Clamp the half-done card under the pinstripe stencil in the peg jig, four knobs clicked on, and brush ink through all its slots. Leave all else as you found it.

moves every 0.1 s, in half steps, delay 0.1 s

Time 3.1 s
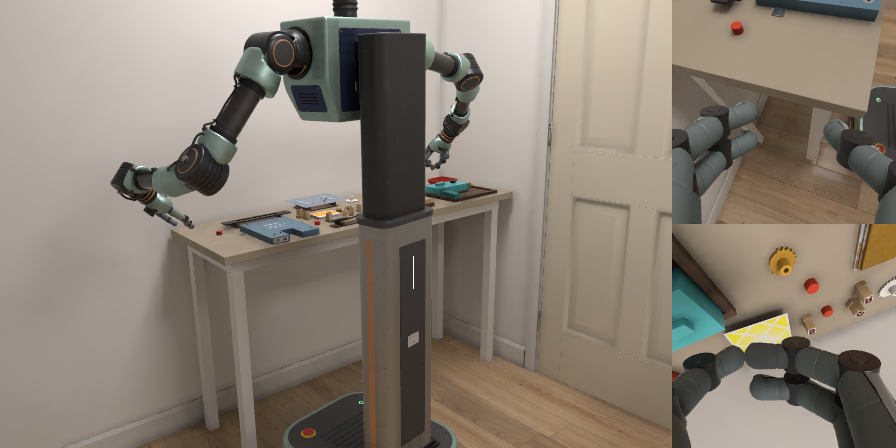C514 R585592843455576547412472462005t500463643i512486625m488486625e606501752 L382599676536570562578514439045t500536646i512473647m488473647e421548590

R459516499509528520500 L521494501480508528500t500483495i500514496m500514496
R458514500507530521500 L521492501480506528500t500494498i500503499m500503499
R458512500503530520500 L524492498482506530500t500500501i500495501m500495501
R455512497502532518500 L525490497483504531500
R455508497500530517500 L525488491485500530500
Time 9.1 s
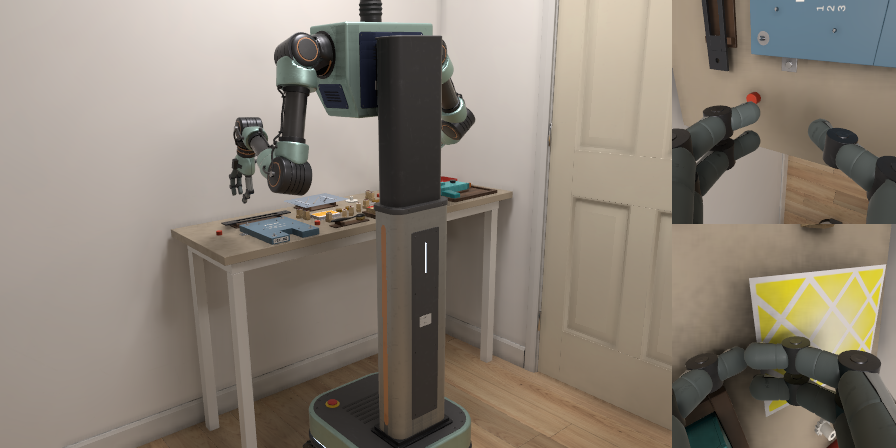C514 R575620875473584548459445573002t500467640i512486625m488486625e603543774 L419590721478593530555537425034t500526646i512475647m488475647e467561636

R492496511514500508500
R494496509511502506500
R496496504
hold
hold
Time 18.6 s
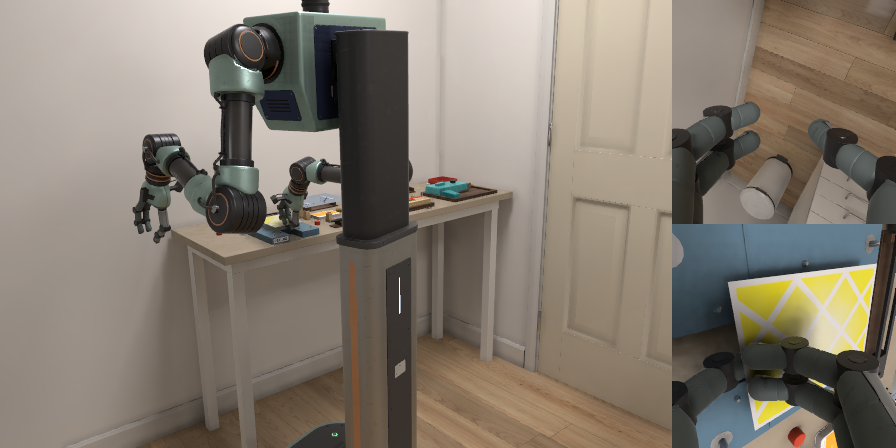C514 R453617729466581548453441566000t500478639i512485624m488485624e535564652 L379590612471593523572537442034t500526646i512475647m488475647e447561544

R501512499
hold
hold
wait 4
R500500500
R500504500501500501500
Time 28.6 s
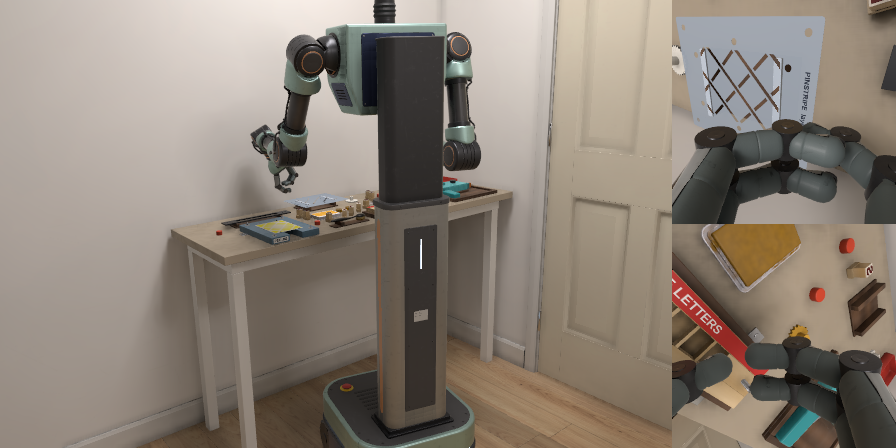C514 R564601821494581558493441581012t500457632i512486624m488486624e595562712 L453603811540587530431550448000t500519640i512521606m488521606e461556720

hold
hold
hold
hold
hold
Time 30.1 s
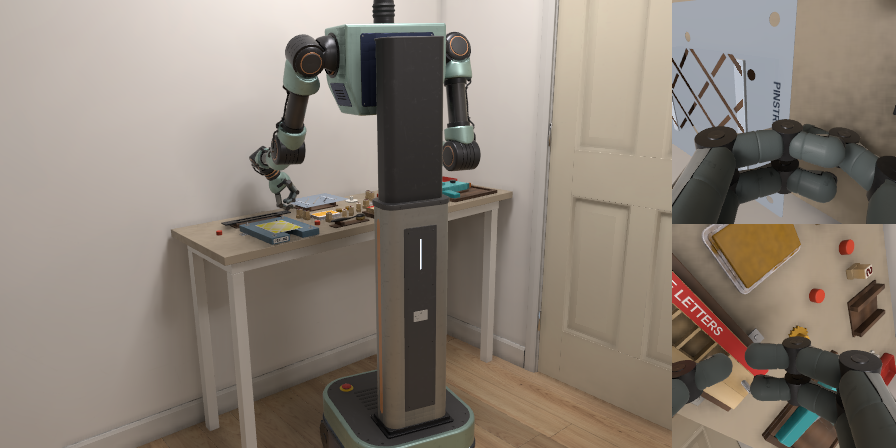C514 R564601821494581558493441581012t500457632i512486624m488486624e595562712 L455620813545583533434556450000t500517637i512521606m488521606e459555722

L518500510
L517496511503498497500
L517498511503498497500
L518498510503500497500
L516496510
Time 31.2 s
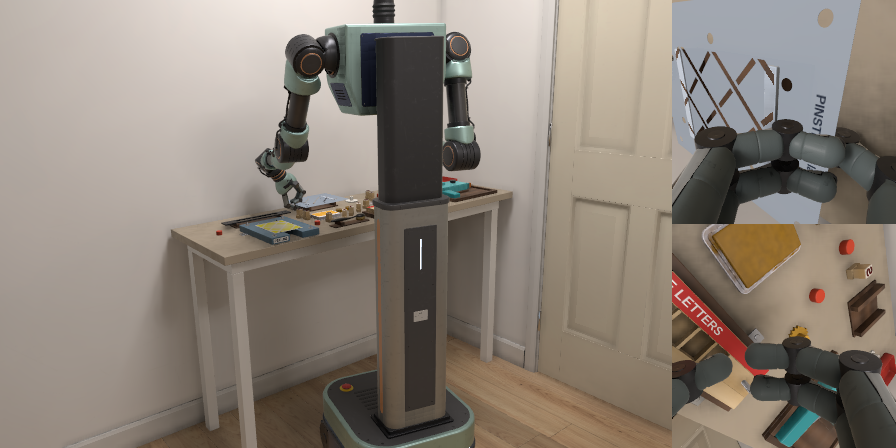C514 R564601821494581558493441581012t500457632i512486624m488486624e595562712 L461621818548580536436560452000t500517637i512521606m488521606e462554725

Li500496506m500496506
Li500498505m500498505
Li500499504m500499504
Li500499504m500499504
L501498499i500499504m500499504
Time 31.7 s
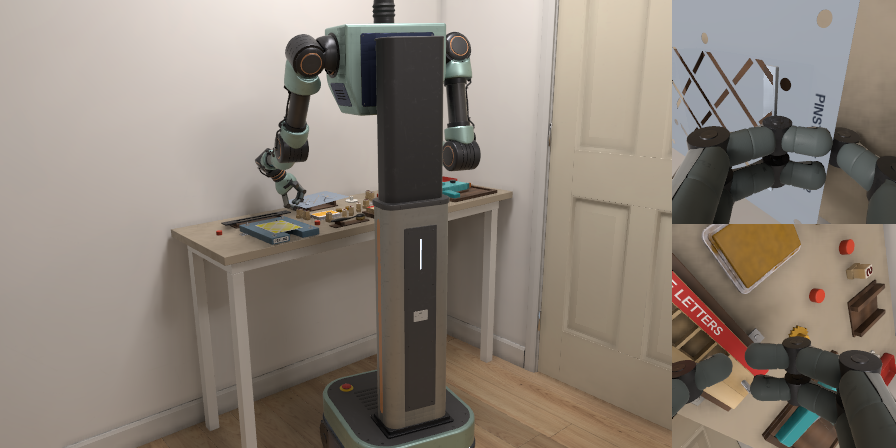C514 R564601821494581558493441581012t500457632i512486624m488486624e595562712 L461621818548580536436560452000t500517637i512517615m488517615e462554725

Li500499504m500499504
Lt500501501i500499504m500499504
Li500499504m500499504
Lm500498504
Lt500498499i500498504m500498504
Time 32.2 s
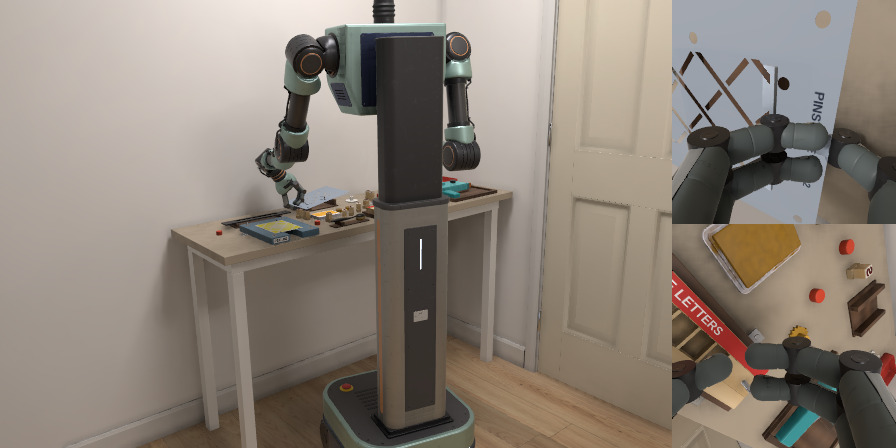C514 R564601821494581558493441581012t500457632i512486624m488486624e595562712 L461621818548580536436560452000t500519638i512516620m488516620e462554725

Lt500497498i500497505m500497505
L501490499t500498498
L500482497i500496505m500496505
L500474497
L499462496
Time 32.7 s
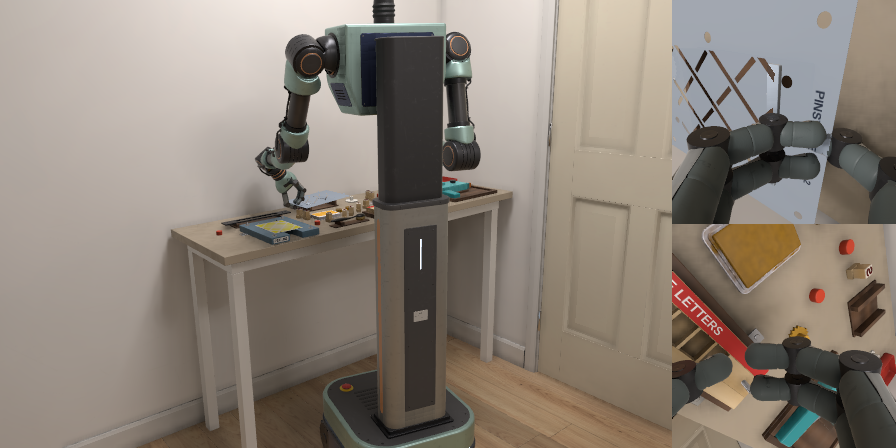C514 R564601821494581558493441581012t500457632i512486624m488486624e595562712 L461619818548580536436560452000t500520638i512515623m488515623e462554725

L497442494
L496428484
L498442453499494501500
L504466419496486501500
L502488407493478501500
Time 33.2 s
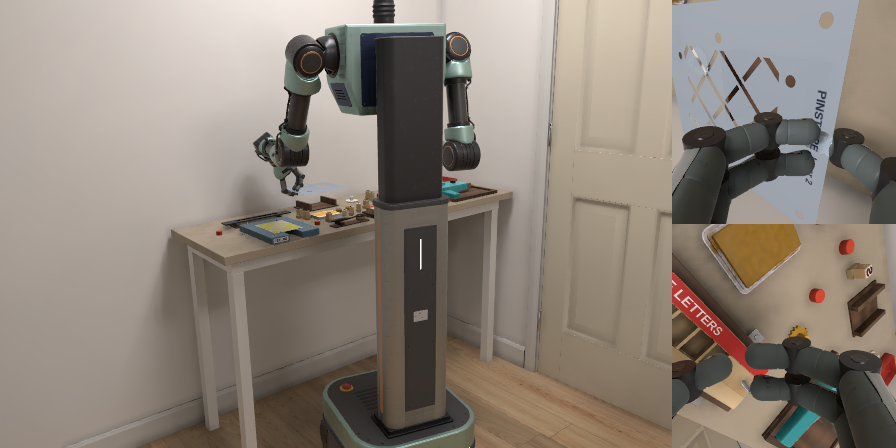C514 R564601821494581558493441581012t500457632i512486624m488486624e595562712 L460605813546581537437559450000t500521639i512512625m488512625e463557718

L497496407494470503500
L491500418496466504500
L490500428497466503500
L487500436497464503500
L487500439497464503500
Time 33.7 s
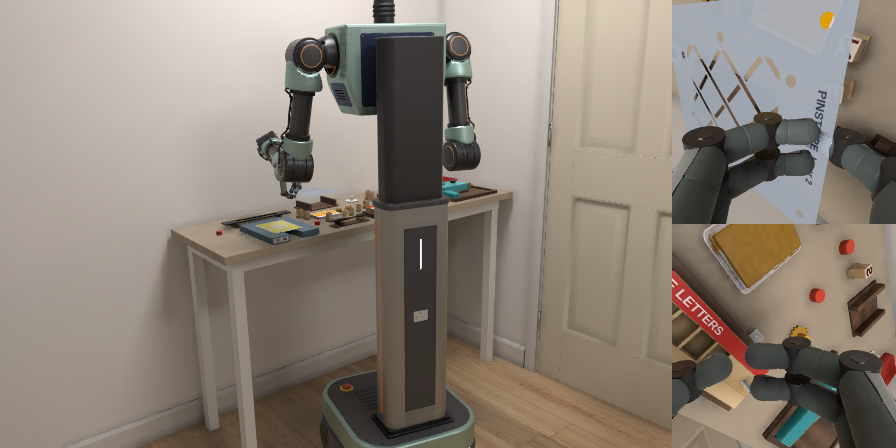C514 R564601821494581558493441581012t500457632i512486624m488486624e595562713 L459604790533584544452555432000t500521639i512512625m488512625e467564690

L486498444499466501500
L483498444499466501500
L481498445500464503500
L481498448501464501500
L480496452501464501500
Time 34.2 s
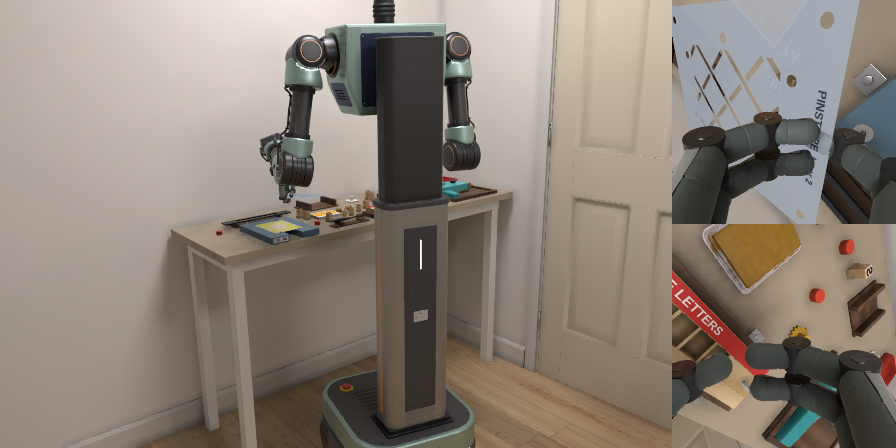C514 R564601821494581558493441581012t500457632i512486624m488486624e595562713 L454604775514585551477553418000t500521639i512512625m488512625e468562669

L477496452503464503500
L477498452504464501500
L477498452506466500500
L476500451506466500500
L476502451506466500500
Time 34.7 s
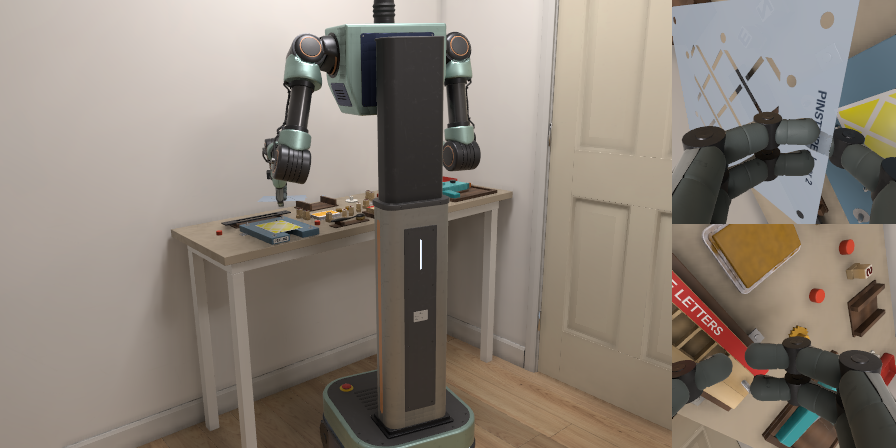C514 R564601821494581558493441581012t500457632i512486624m488486624e595562713 L447603761495583555505555417000t500521639i512512625m488512625e467555652

L476504453507468501500
L479506459507470501500
L484506468506478500500
L491504477503488500500
L496500490501494501500
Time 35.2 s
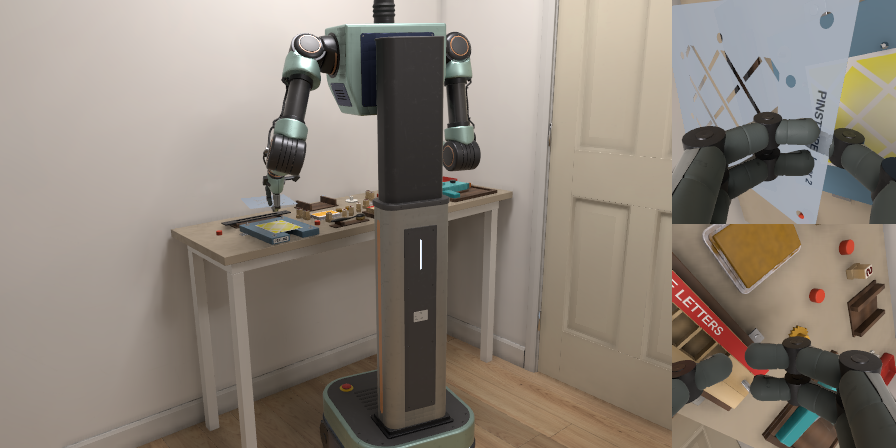C514 R564601820494581559493441581012t500457632i512486624m488486624e595562713 L440605750480580556527560425000t500521639i512512625m488512625e465547639

hold
hold
hold
L501500499
B500499501
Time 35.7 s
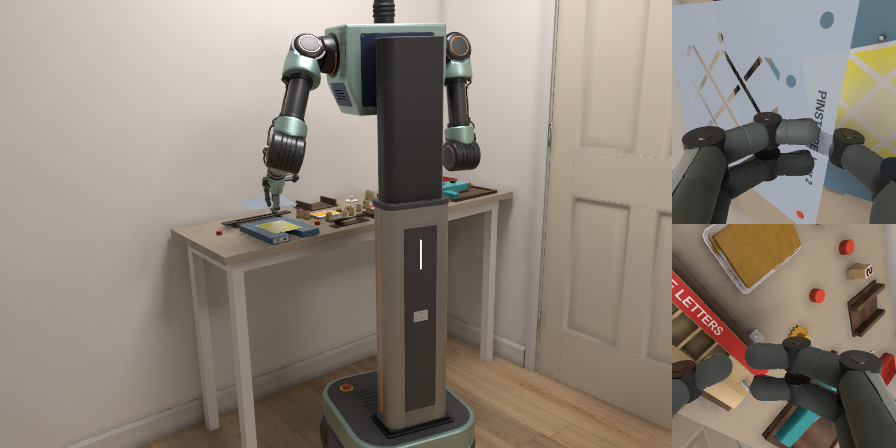C514 R564601821494581558493441581012t500457632i512486624m488486624e595562713 L440605749478580556529561426000t500521639i512512625m488512625e465546638

B499493510
B498482527
L506496500500500500500 B497470544
L510494501t500496500i500503499m500503499 B496462555
Lt500493499i500505499m500505499 B495459558
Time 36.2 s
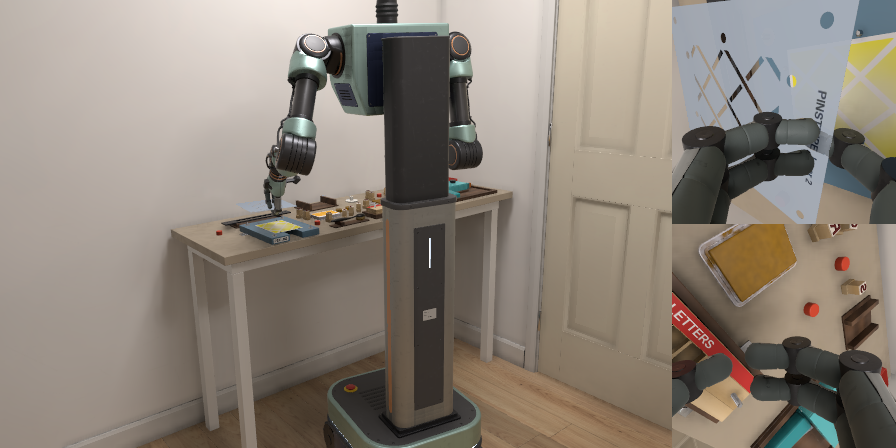C514 R559600824490581558486441580012t500457632i512486624m488486624e601562719 L442605742474580554535560428000t500521639i512512625m488512625e477546635

Lt500490497i500505499m500505499 B496461557
Lt500490497i500505499m500505499 B497469546
Lt500491497 B498481529
Lt500492497i500501501m500501501
hold
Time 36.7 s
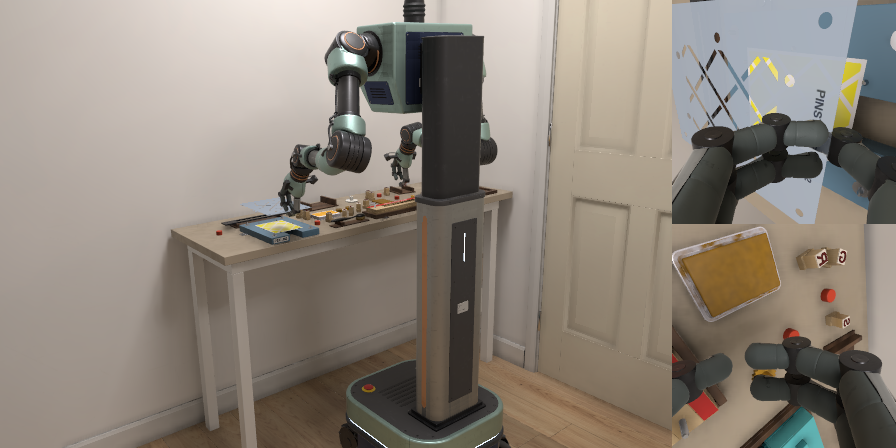C514 R555601831479581555472441576012t500457632i512486624m488486624e612562735 L454604730464580549547561436000t500521641i512517623m488517623e506546629

hold
hold
hold
hold
hold
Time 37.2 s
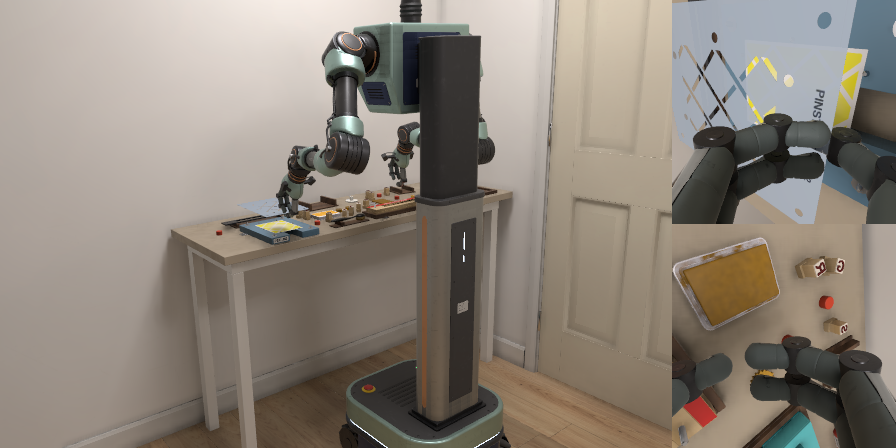C514 R553600831479581555472441576012t500457632i512486624m488486624e612562735 L453605729464580549547560436000t500520641i512518623m488518623e506546629

hold
hold
L504508493
L511518486499500499500
L517528477497498497500
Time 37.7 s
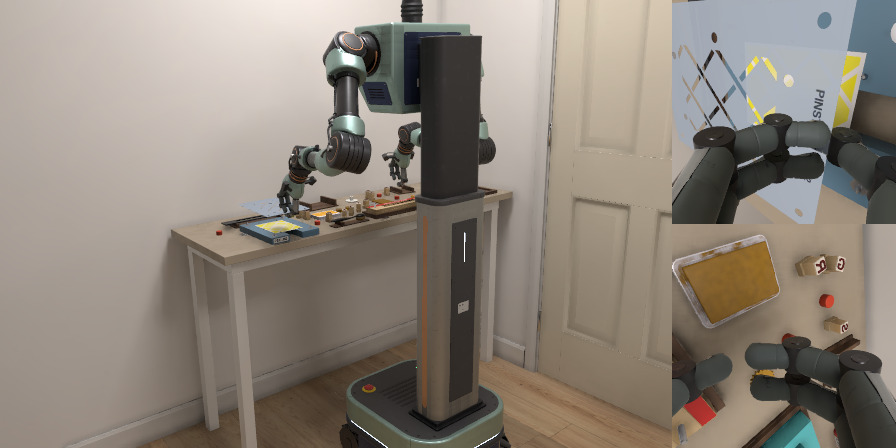C514 R554601831479581555472441576012t500457632i512486624m488486624e612562735 L453606729464580549547560436000t500520641i512518623m488518623e507546629

L520536474
L517536477499500499500
L511530483499500499500
L506526491
L503520497
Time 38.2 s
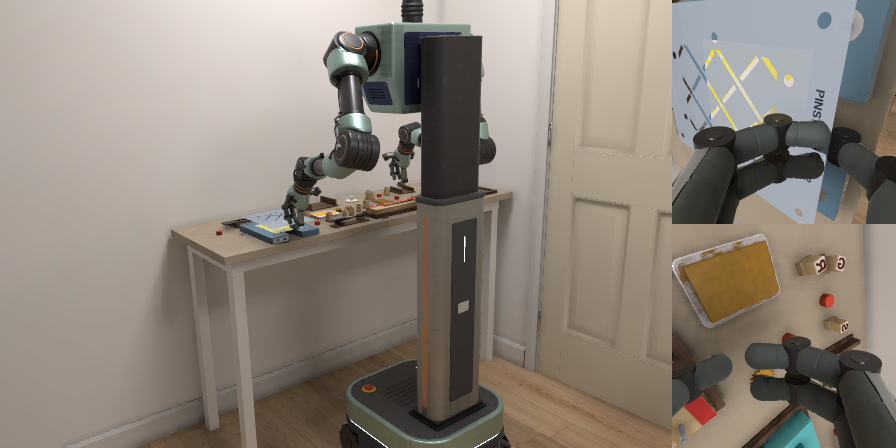C514 R554601831479581555472441576012t500457632i512486624m488486624e612562735 L457615723465581547549558435000t500520641i512518623m488518623e512544628

L501510501
hold
hold
hold
L501502499497500500500
L500506497
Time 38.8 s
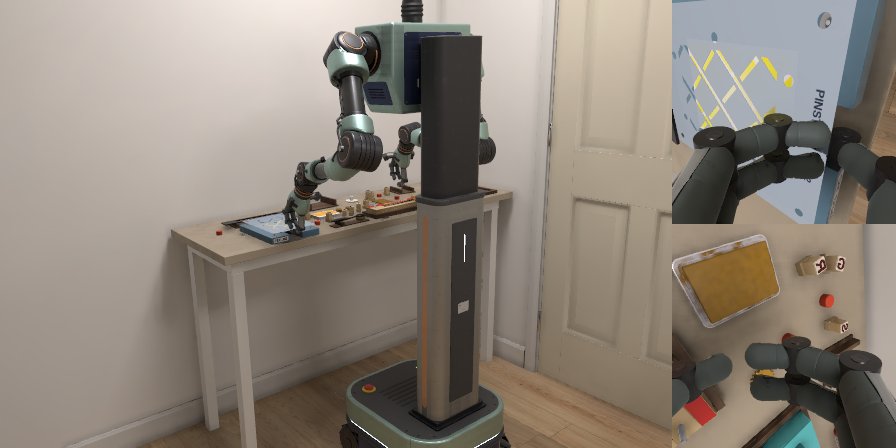C514 R554601831479581555472441576012t500457632i512486624m488486624e612562735 L458618723465581547549558435000t500520641i512518623m488518623e513545629

L500508500
L500508500
L501510499
L500508500
L500504500
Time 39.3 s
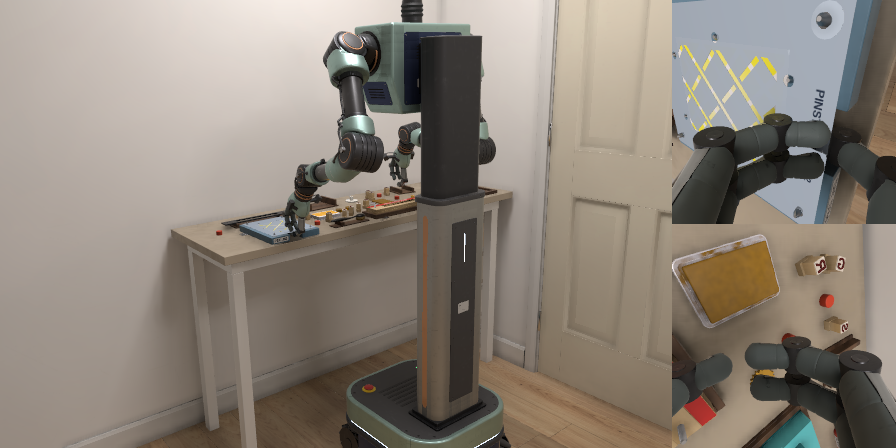C514 R554601831479581555472441576012t500457632i512486624m488486624e612562735 L458620723466582546549557434000t500520641i512518623m488518623e514546630

hold
hold
Lt500511501i500495503m500495503
Lt500511502i500494503m500494503
Lt500509500i500494503m500494503
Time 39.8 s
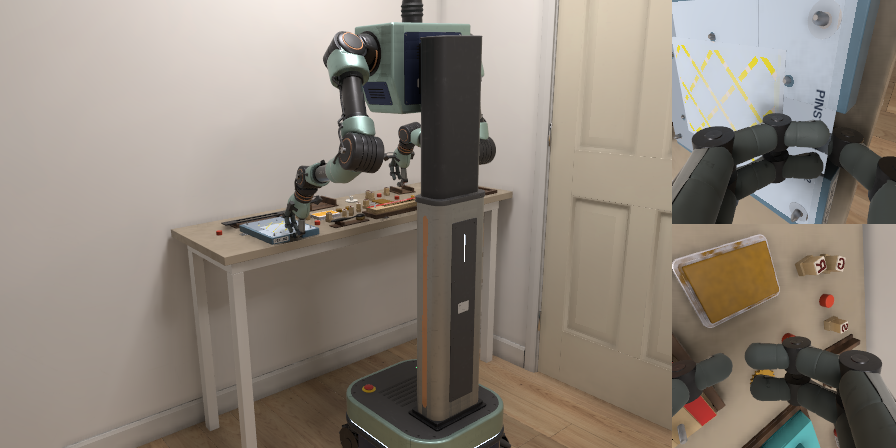C514 R554601831479581555472441576012t500457632i512486624m488486624e612562735 L457621723466582546549557434000t500525641i512516624m488516624e514547631

Lt500508500i500496502
Lt500506498i500501500m500501500
Lm500502499
hold
hold
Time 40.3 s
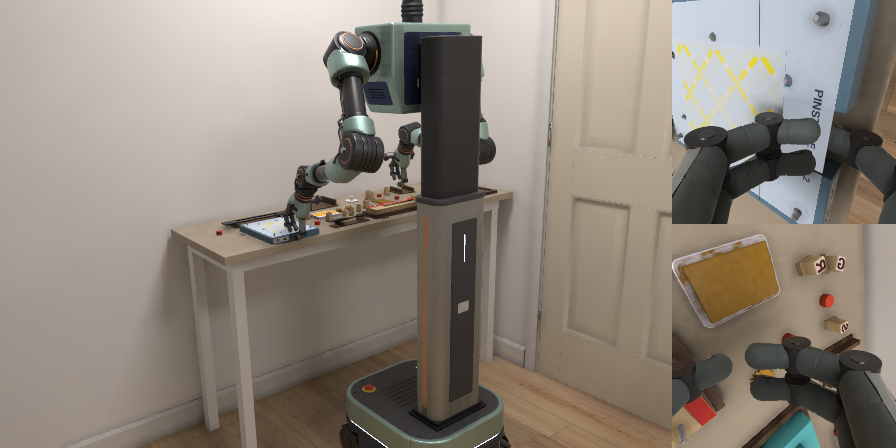C514 R554601831479581555472441576012t500457632i512486624m488486624e612562735 L457621723466582546549557434003t500533639i512513625m488513625e514547631

hold
L508498489
L515498479
L518494476
L518484479
L511464486
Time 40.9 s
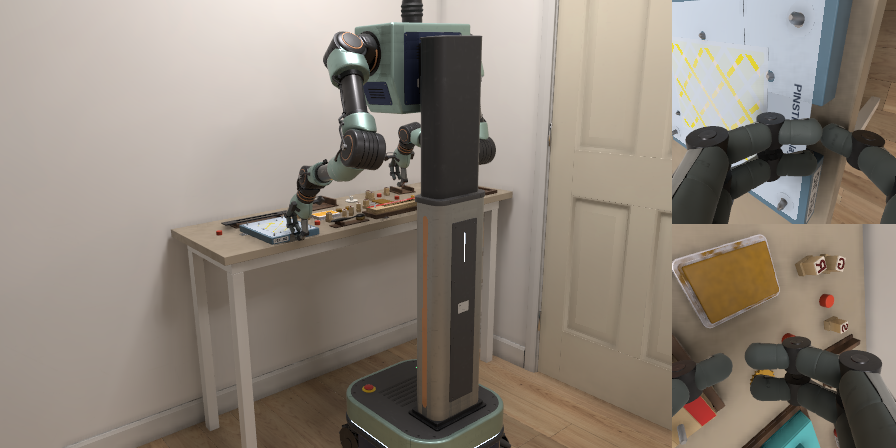C514 R554601831479581555472441576012t500457632i512486624m488486624e612562735 L460620719466582546549557434004t500534639i512514625m488514625e516544627

L506444494
L504432496
L504432496
L504444496
L503460497
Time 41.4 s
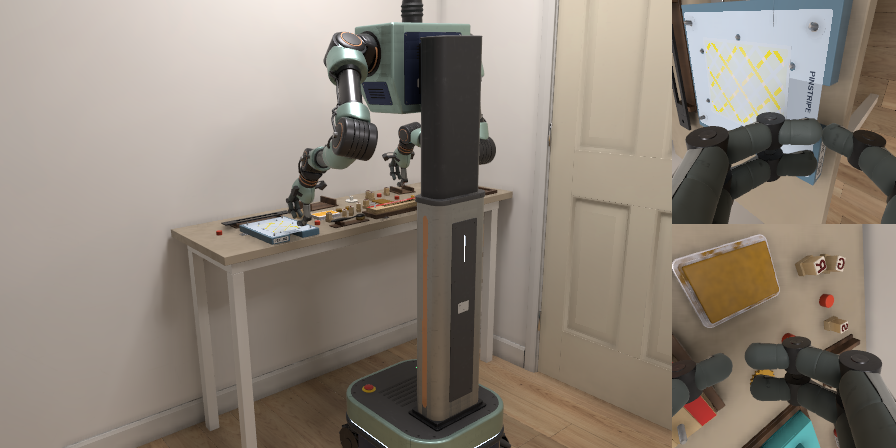C514 R554601831479581555472441576012t500457632i512486624m488486624e612562735 L462606717466582546549557434004t500535639i512514625m488514625e509535619

L501482499
L500494500
hold
hold
hold
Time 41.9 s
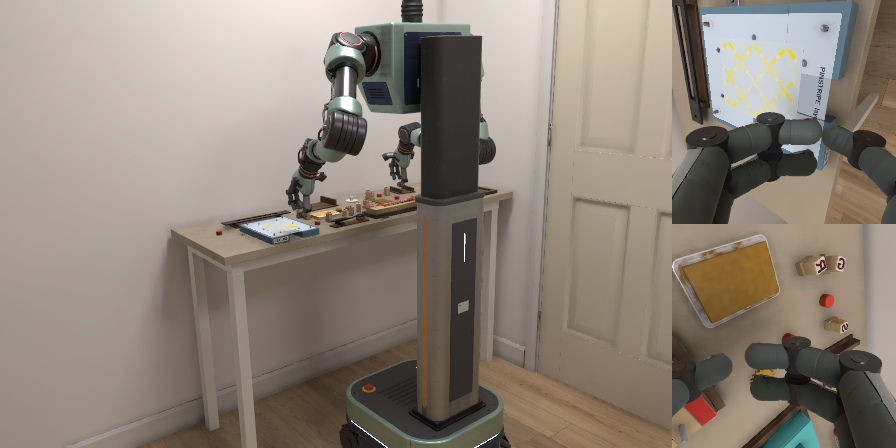C514 R554601831479581555472441576012t500457632i512486624m488486624e612562735 L462601716465582546549557434004t500535639i512514625m488514625e504532616

hold
hold
L500500500
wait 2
L483498506497500500500t500516505i500477516m500477516
L465498513494502500500t500515506i500461522m500461522
L442500519490502501500t500512504
L424500523487502501500t500506501
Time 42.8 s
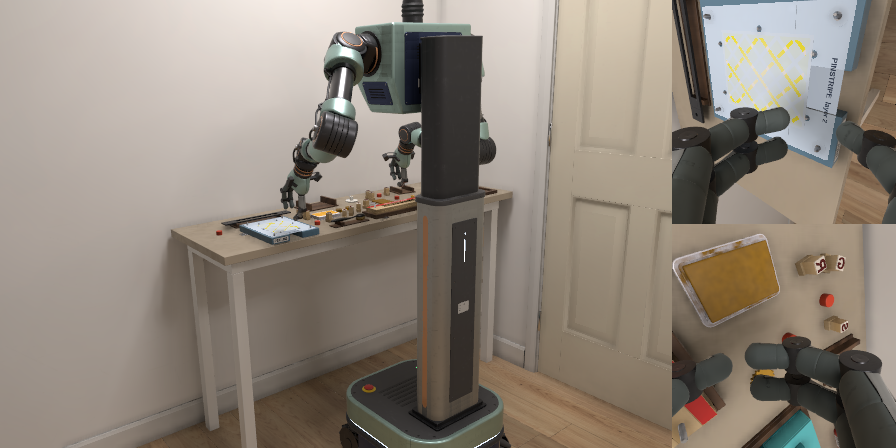C514 R554601831479581555472441576012t500457632i512486624m488486624e612562735 L457601718466583544548556432043t500548645i512488643m488488643e498533617

L411498527484502501500t500505501
L407498529483502500500t500501500
L403498530483502500500t500491500i500499500
L403498530483502503500t500485500
L403498530483502503500t500486500
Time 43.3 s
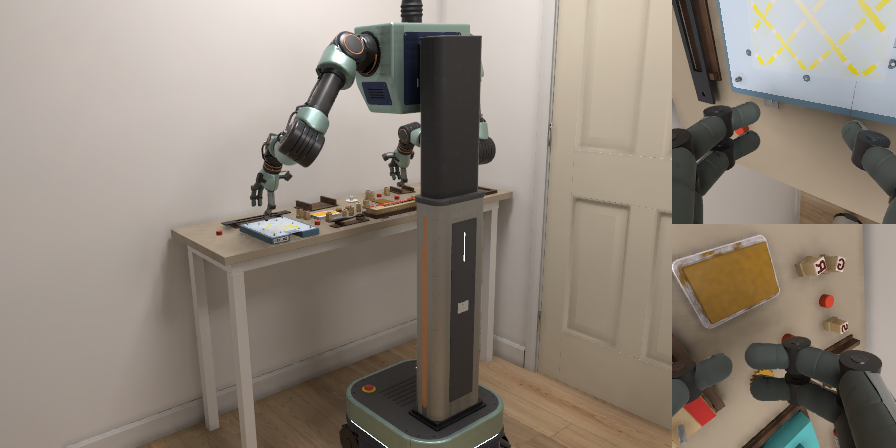C514 R554601831479581555472441576012t500457632i512486624m488486624e612562735 L431601725466589531547545424056t500548646i512475647m488475647e477539630

L405498530483502503500t500489500
L412498529484502501500t500488500
L427498523487502501500t500498500i500501500m500501500
L445498516490502501500t500494499i500505499m500505499
L466498509493502501500i500500499m500501500
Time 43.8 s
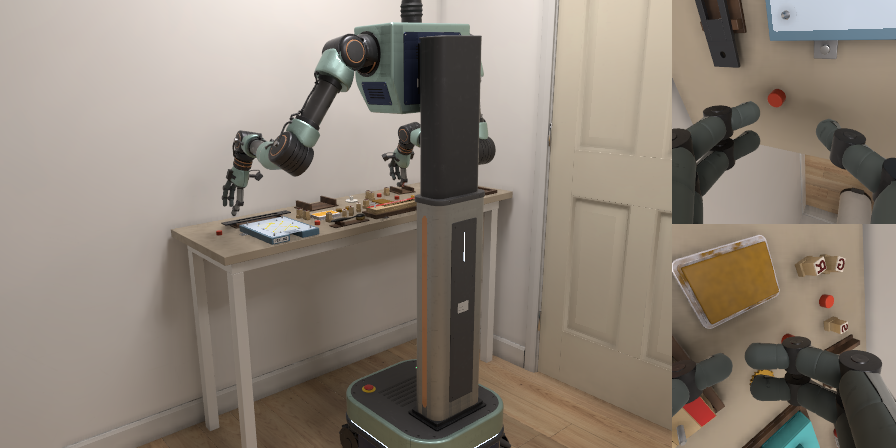C514 R554601831479581555472441576012t500457632i512486624m488486624e612562735 L407602732466592519545534417040t500533646i512475647m488475647e468548651

L484496504t500491498i500504499m500504499
Lt500497500i500497500m500497500
Lt500499501
hold
hold
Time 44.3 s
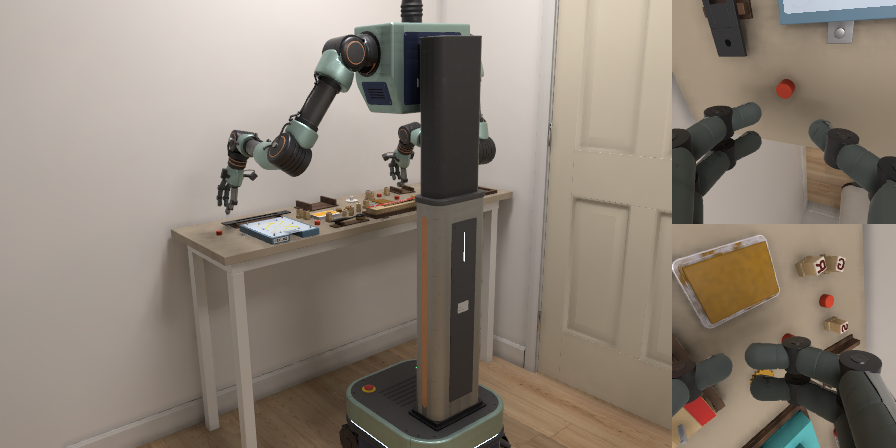C514 R554601831479581555472441576012t500457632i512486624m488486624e612562735 L404602733466592517544532416035t500527646i512475646m488475646e466550656

hold
hold
L503496497
hold
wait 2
L497504503499500496500
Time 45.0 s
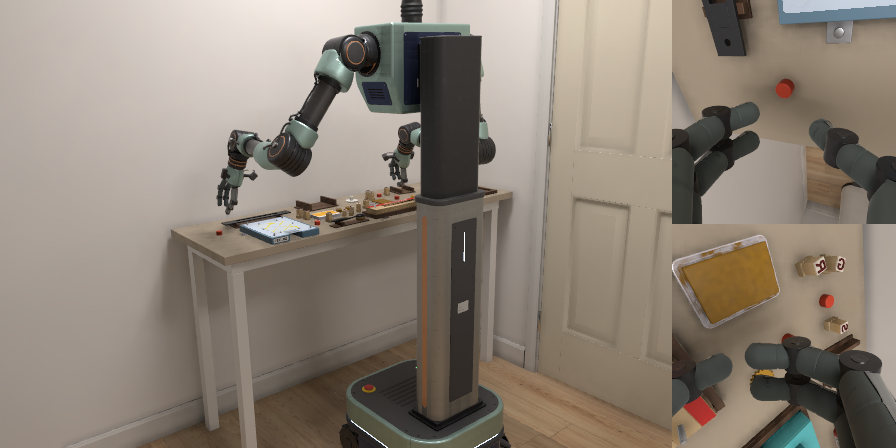C514 R554601831479581555472441576012t500457632i512486624m488486624e612562735 L404601733466592517544532416035t500527646i512475646m488475646e466549656

L492512506496500490500
L486520509490500484500
L482526510487498479500
L480532511486498475500
L477534511486500472500
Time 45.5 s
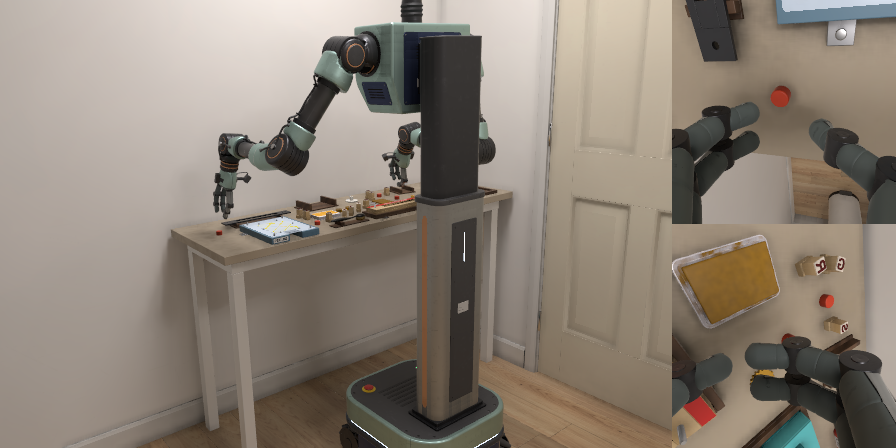C514 R554601831479581555472441576012t500457632i512486624m488486624e612562735 L400607735479597510548519415035t500527646i512475646m488475646e464551666

L480530511487500473500
L484526510490500479500
L492524506493500487500
L496526501496500493500
L500526500
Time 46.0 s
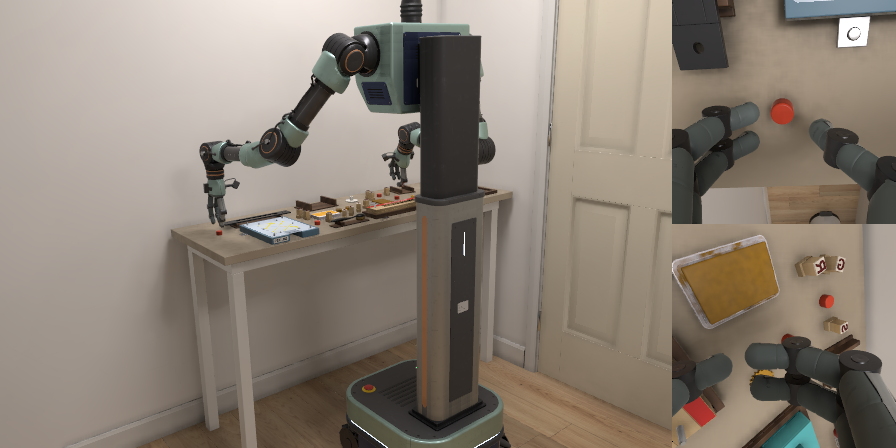C514 R554601831479581555472441576012t500457632i512486624m488486624e612562735 L396616737499600501550501414035t500527646i512475646m488475646e457548685

L501526499
L501524499499500501500
L501520499
L503510500
hold
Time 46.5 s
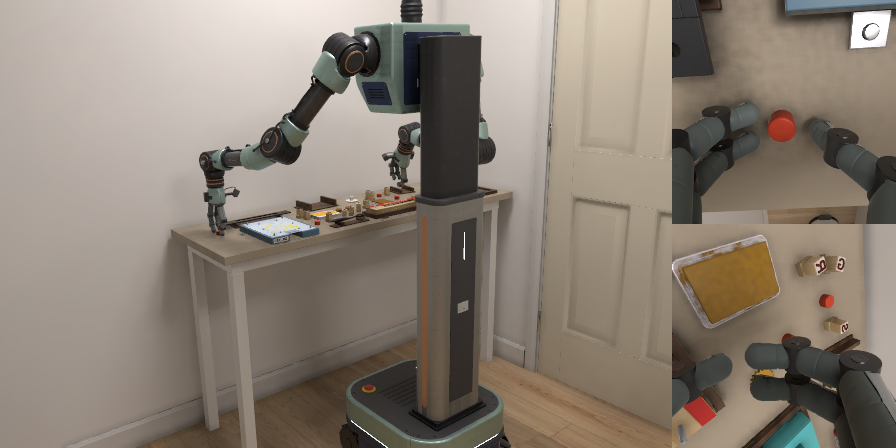C514 R554601831479581555472441576012t500457632i512486624m488486624e612562735 L396623737500600499550499413035t500527646i512475646m488475646e457548690

L501498499
hold
Lt500495499i500503500m500503500
Lt500488499i500511500m500511500
Lt500489500
Lt500498500i500501500m500501500
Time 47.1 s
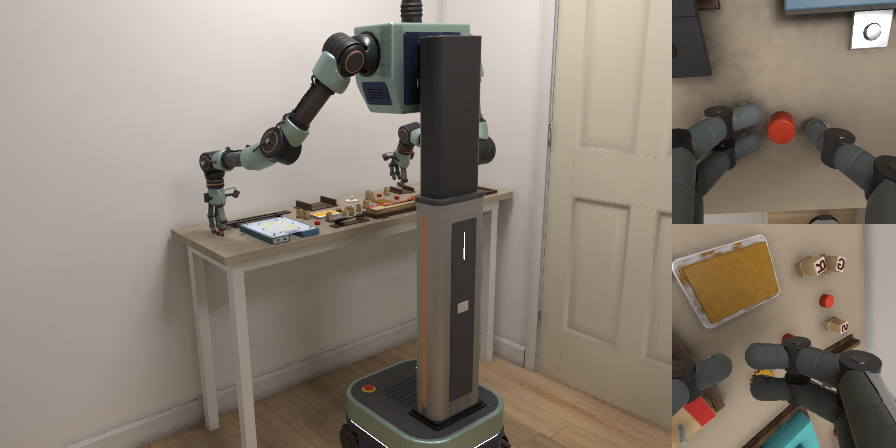C514 R554601831479581555472441576012t500457632i512486624m488486624e612562735 L396623737500600500550500413027t500522645i512478646m488478646e457548690

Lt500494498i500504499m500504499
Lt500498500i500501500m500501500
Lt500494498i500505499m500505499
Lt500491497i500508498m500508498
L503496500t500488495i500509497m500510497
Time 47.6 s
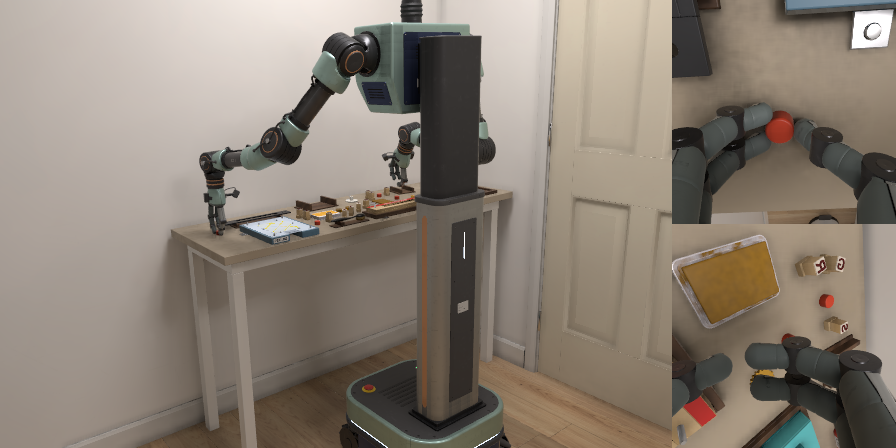C514 R554601831479581555472441576012t500457632i512486624m488486624e612562735 L396623737500600500550500414014t500515645i512484646m488484646e457548690

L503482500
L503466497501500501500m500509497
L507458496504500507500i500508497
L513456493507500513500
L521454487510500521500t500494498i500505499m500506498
